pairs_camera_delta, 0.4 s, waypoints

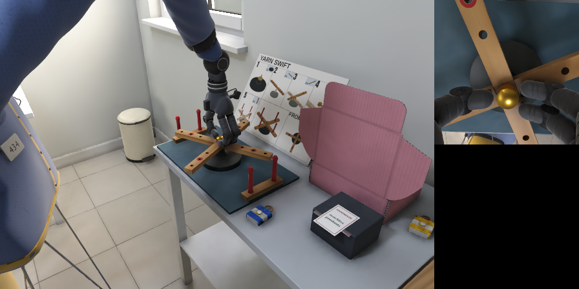R 10 -14 1078, 5 86 50, 54 40 -74, 31, tips 0 -28 159, 15 26 160, -15 26 161. Base. Camera 617, -4 -86 -50

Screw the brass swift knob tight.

position x=+0 y=+0 z=+1 rotation rx=+0.0 ry=+0.2 rz=+0.1 grip=-12 thumb thumb_x=+0 thumb_y=+6 thumb_z=+0 index index_x=+0 index_y=-5 index_z=+0 middle middle_x=+0 middle_y=-6 middle_z=-1 | base forward=+0 left=+0 turn_left=+0.0
